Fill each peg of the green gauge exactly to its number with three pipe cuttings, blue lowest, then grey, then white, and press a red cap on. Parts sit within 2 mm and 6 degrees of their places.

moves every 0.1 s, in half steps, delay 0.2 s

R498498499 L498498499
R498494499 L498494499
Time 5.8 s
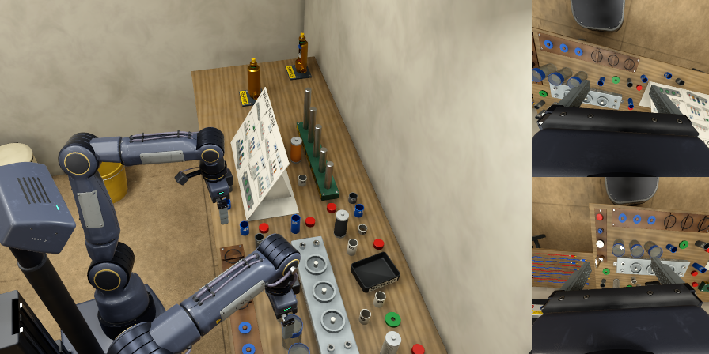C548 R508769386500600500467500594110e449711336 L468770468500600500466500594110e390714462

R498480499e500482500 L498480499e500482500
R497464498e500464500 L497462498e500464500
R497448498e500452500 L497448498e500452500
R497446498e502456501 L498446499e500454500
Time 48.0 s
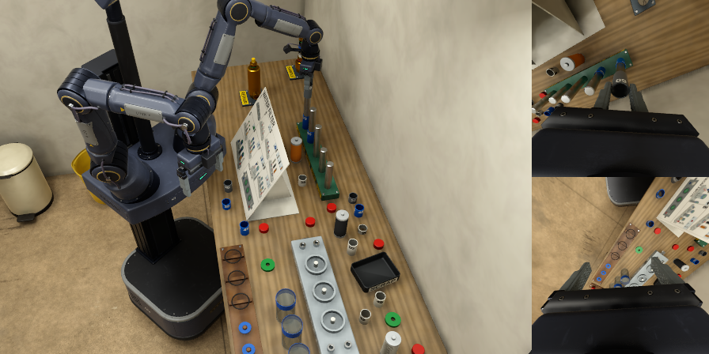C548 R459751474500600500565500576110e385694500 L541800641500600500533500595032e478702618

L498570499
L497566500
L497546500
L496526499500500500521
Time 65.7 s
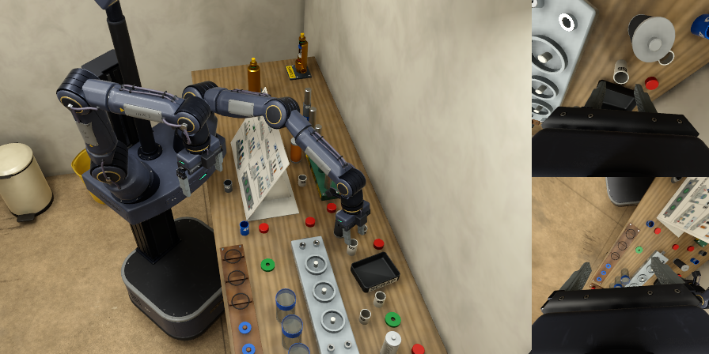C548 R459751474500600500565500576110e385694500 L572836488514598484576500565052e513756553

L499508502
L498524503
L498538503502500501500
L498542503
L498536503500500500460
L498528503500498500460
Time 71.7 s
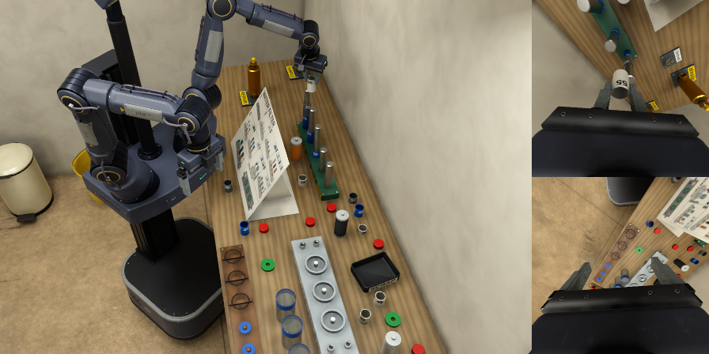C548 R459751474500600500565500576110e385694500 L542785638509598519409501541031e465697618

hold
hold
hold
hold
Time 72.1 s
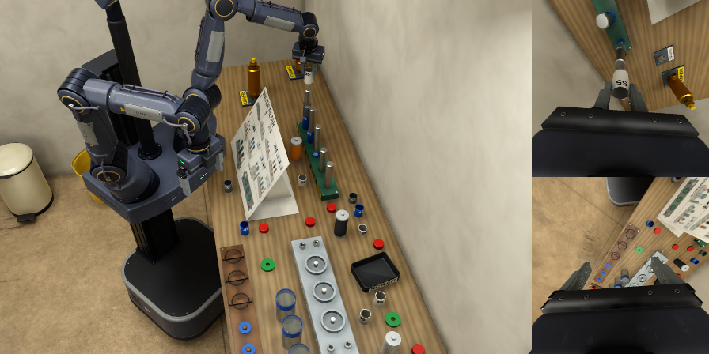C548 R459751474500600500565500576110e385694500 L541784644507598520405500533031e466697618

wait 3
L496506489
L495512481
L495518481
L497520488
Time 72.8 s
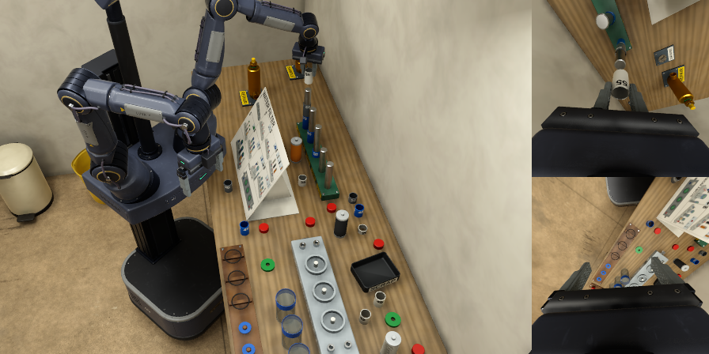C548 R459751474500600500565500576110e385694500 L540786642507598520406500533031e466697618

L497524495498500499500
L496528499
L497542500
L497556500
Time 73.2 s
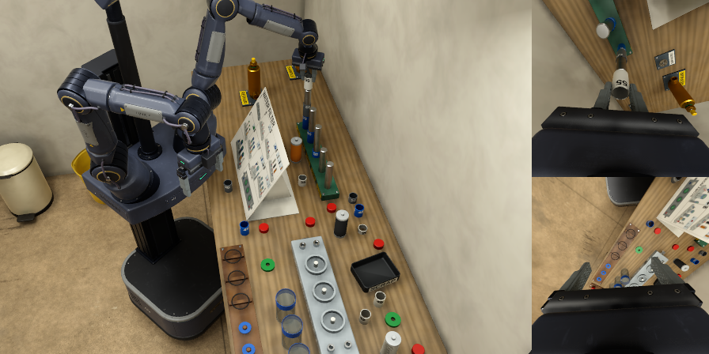C548 R459751474500600500565500576110e385694500 L540790641507598519406501533031e467697617

L498568499
L498566499
L497550498
L497526498500500500520
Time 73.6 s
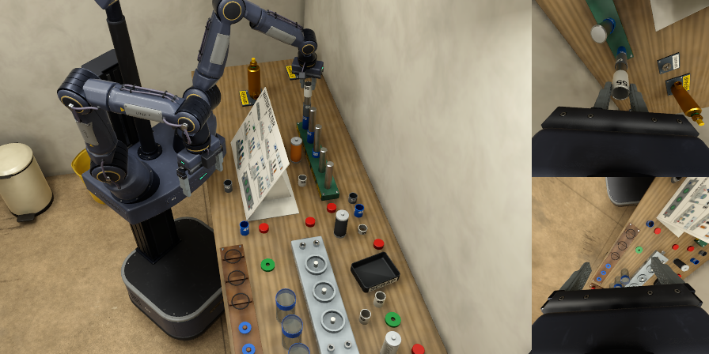C548 R459751474500600500565500576110e385694500 L540802641507598519405501533032e475699614

L497510498
hold
hold
hold
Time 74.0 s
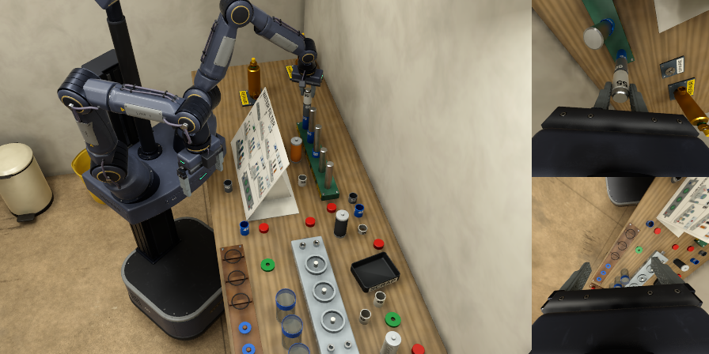C548 R459751474500600500565500576110e385694500 L541807641507598519405500533042e478700613

hold
hold
hold
L497466500
L496434499
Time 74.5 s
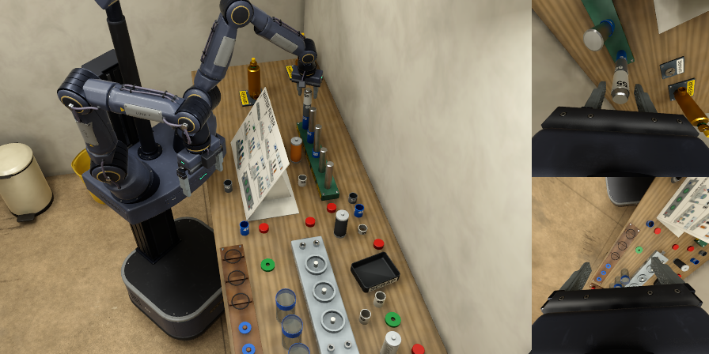C548 R459751474500600500565500576110e385694500 L540807641507598519405500533052e478700613

L492410491500504500500
L487412477502508501500
L476432450503518500500
L464458423504526498500
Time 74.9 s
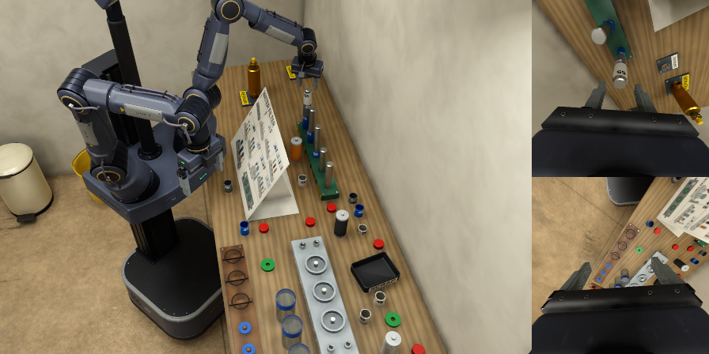C548 R459751474500600500565500576110e385694500 L539792639507598519406500535052e467697617

L453476404504534498500
L450482396504538498500
L448484392504538498500
L448484392502538497500
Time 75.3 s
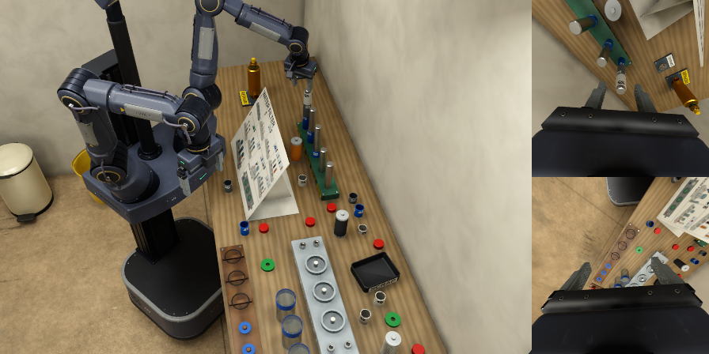C548 R459751474500600500565500576110e385694500 L531786621513597520416500555052e454696624

L451484395502536497500
L449486393502538497500
L449486391502538497500
L449488391502538497500
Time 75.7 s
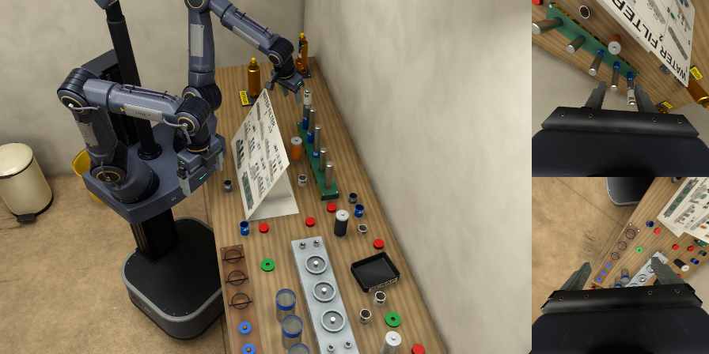C548 R459751474500600500565500576110e385694500 L520782596522596518436500577052e449698629

L449492391502538497500
L449498391502538497500
L449506393500536497500
L451518395500536497500
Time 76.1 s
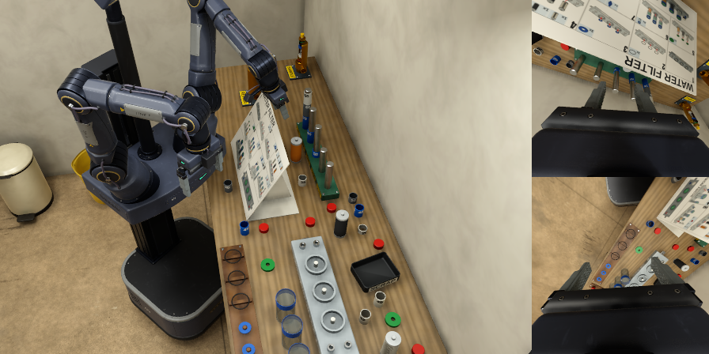C548 R459751474500600500565500576110e385694500 L511781577528595514456500590052e452698629

L457538407500532497500
L462556416500530497500
L464570420500528497500
L461576421500528497500
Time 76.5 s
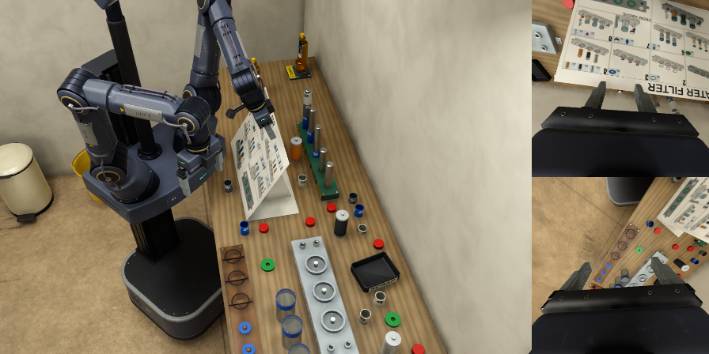C548 R459751474500600500565500576110e385694500 L503788558533594508478500598052e462696619

L461578421500528497500
L461580418500528497500
L461580418498528496500
L462580419498528496500
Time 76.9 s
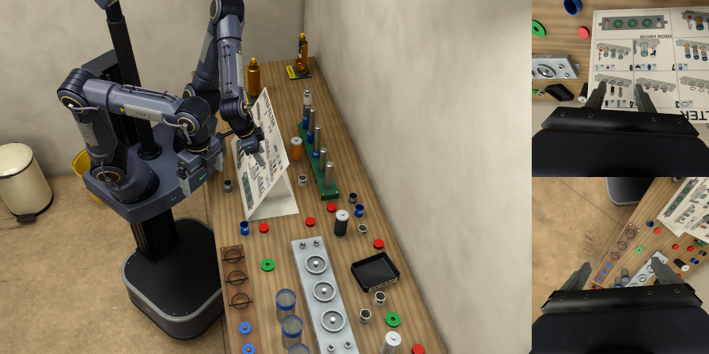C548 R459751474500600500565500576110e385694500 L494806539537593501500499600052e474697598

L463580422498528496500
L463582422498528496500
L464584423498526496500
L468582428498524499500
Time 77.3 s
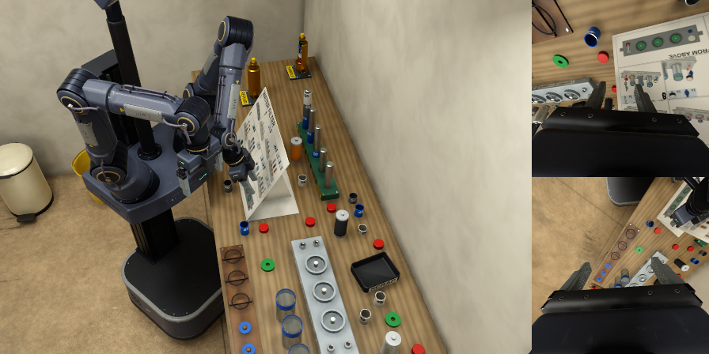C548 R459751474500600500565500576110e385694500 L487821524539592494517499598052e479704572

L470576438498522499500
L478560454498518499500
L489536476
L496514492498504499500
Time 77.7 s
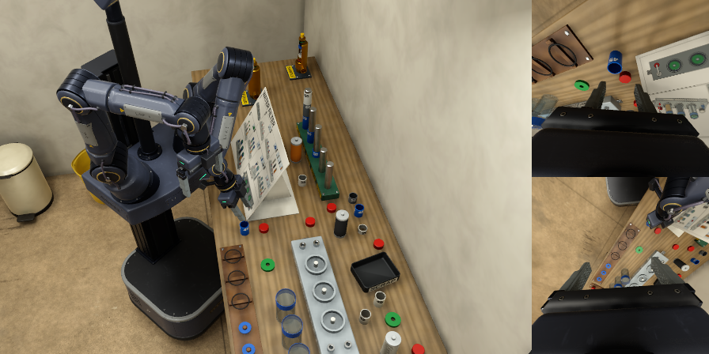C548 R459751474500600500565500576110e385694500 L481838511538592487533499594052e478714551

hold
hold
hold
L499498502
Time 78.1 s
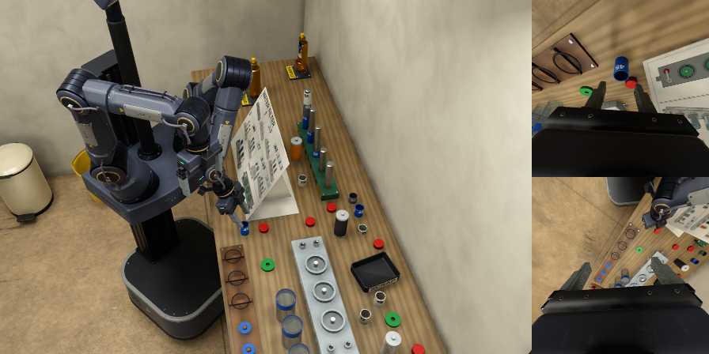C548 R459751474500600500565500576110e385694500 L481839510539591487534500594052e478716549

L502508501
L503528500
L504542501499498502500
L502540501
L499526502
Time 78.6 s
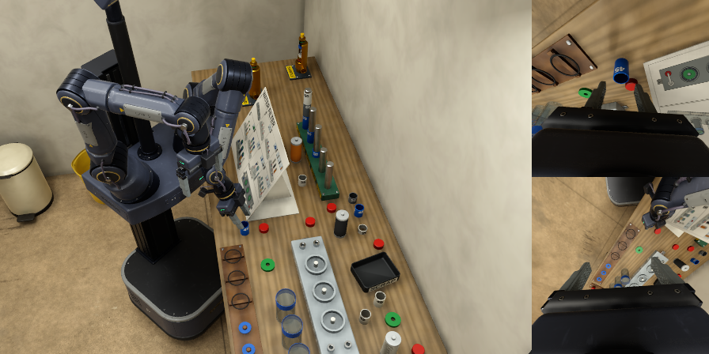C548 R459751474500600500565500576110e385694500 L482843510538591487533500594052e479719545

hold
L499502502
hold
L499500502500500500460
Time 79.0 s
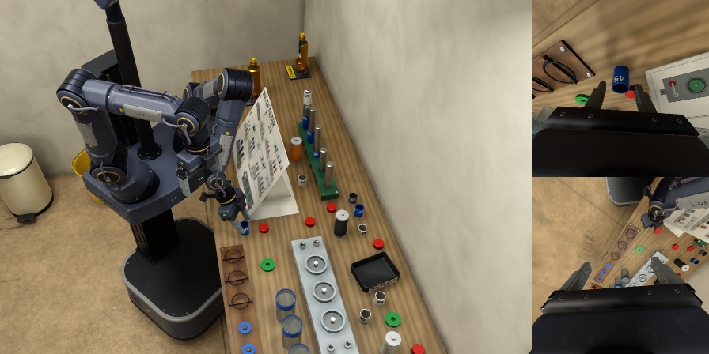C548 R459751474500600500565500576110e385694500 L482847510538591486533500594052e479722543

L499498502500500500460
L499498502500500500460
L499498502500500500460
L500500503500500500468
hold
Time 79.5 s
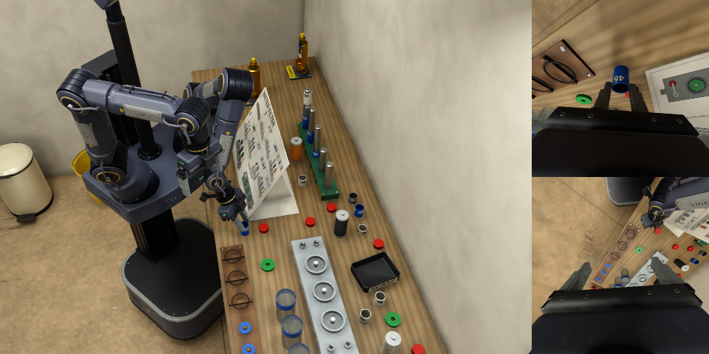C548 R459751474500600500565500576110e385694500 L482847510538592487533500594031e479722543

hold
hold
L499500502
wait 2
L499468502
L499436502
L499404502501500498500e501440572
L499390502
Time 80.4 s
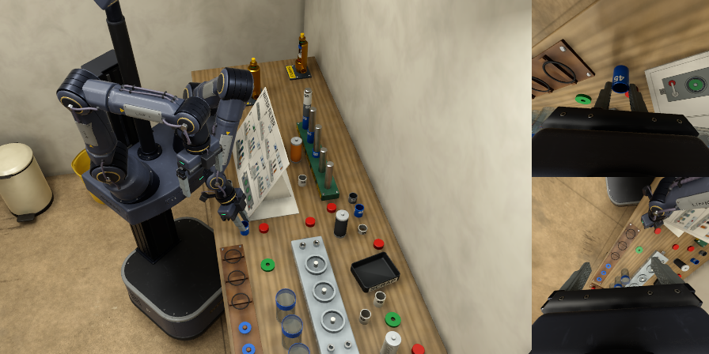C548 R459751474500600500565500576110e385694500 L482843510538592487533500594031e478717547

L499384502
L499378502
L499382502500500500500
L500380500
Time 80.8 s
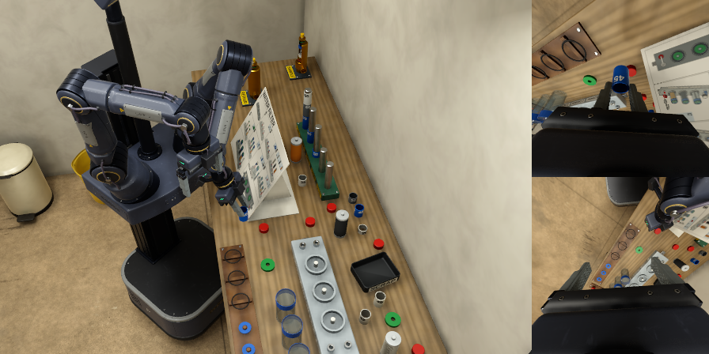C548 R459751474500600500565500576110e385694500 L481821510538591487533500594031e478705566

L500380500
L499382502
L499394502
L499414502
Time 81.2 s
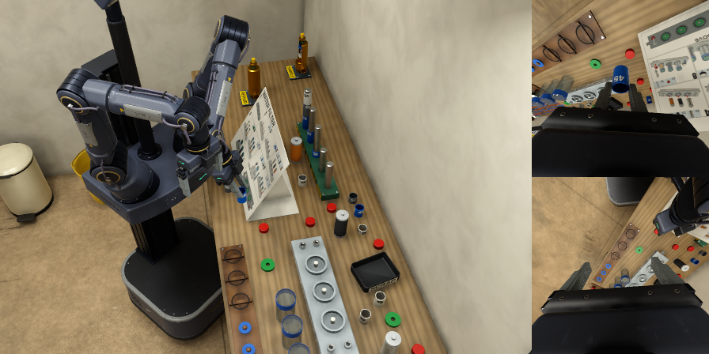C548 R459751474500600500565500576110e385694500 L482797510538591487533500594031e474698582

L500450500
hold
L499498502
hold
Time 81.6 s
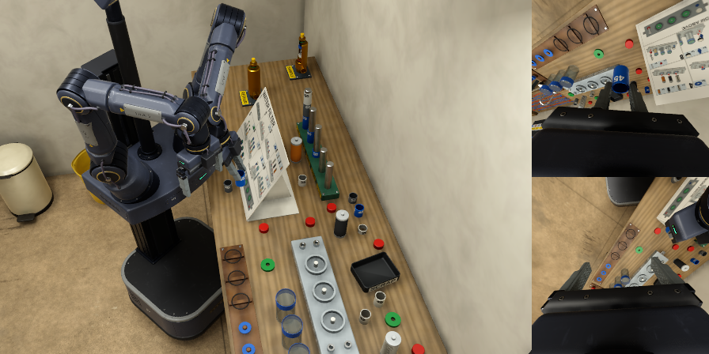C548 R459751474500600500565500576110e385694500 L482782510538591487533500594031e473697588

hold
L499500502 B501498504
B502495511
B504492520
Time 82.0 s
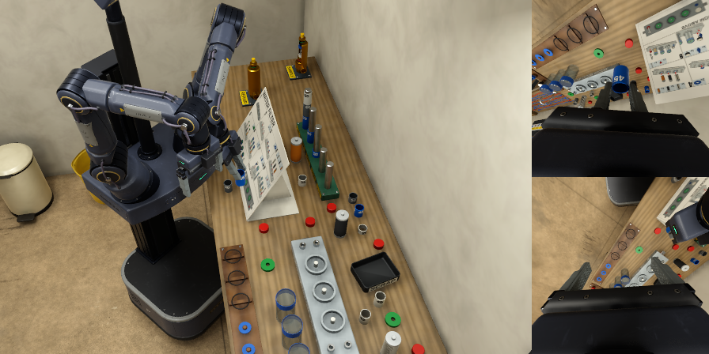C548 R459751474500600500564500576110e385694500 L482782510538591487533500595031e472697588

B505488528
B507484535
B508481543
B510478551
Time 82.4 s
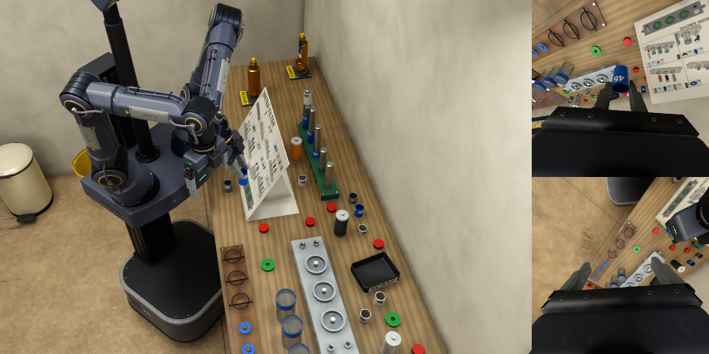C548 R465751474500600500559500581110e389694495 L484782512539591490526500597031e470697588

B511476558
B513473563
B514470570
B516468575
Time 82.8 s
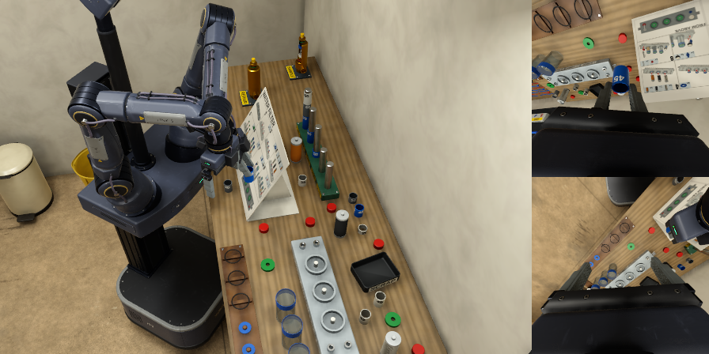C548 R476751475500600500545500589110e398694484 L490782515540591496510500599031e463697589

B517466580
B517466582
B517464585
B518463588
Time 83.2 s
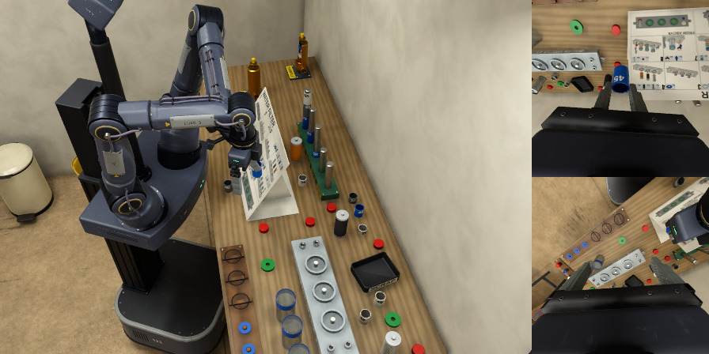C548 R492751479500600500524500597110e414694471 L496782522540591505488500599031e454697588

B519462590
B519463589
B519462589
B519463588
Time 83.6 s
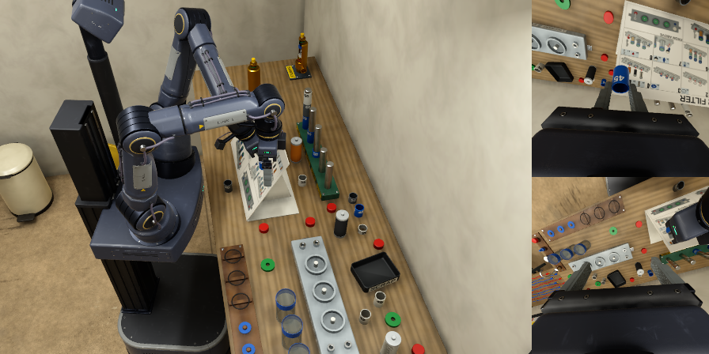C548 R507751488500600500500500600110e434694461 L501782531538591515464500593031e444697584

B519463587
B518465584
B516467578
B515469574
